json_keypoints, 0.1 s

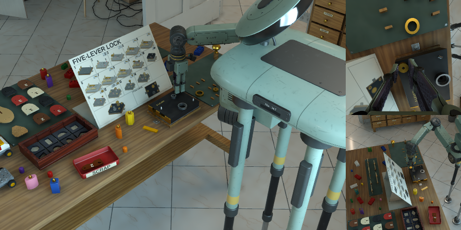R 612 -87 868, 0 0 -100, -96 26 0, 23. Base. Camera -488 1015 1960, 56 -54 -63, -70 -71 0
{"arm": {"points": [612.2, -87.2, 987.9, 632.8, -92.7, 867.8, 591.6, -81.4, 867.9]}, "base": [0.0, 0.0, 0.000]}

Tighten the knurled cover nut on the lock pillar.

{"arm": {"points": [612.2, -87.3, 988.1, 638.0, -93.3, 868.1, 586.4, -81.1, 868.1]}, "base": [0.0, -0.1, 0.000]}
